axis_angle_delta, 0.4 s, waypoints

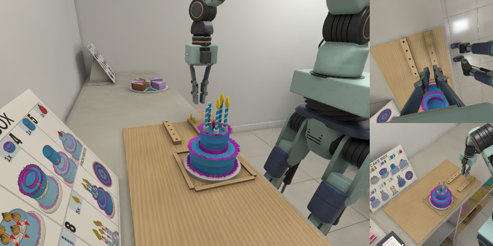R 426 -182 155, 0 0 -100, -100 0 0, 14. Base. Camera 708 508 383, -29 -87 -40, -95 31 2

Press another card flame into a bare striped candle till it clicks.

position: -1.2 -6.8 -6.0; rotation: -0.05 -0.04 -1.00 0.5
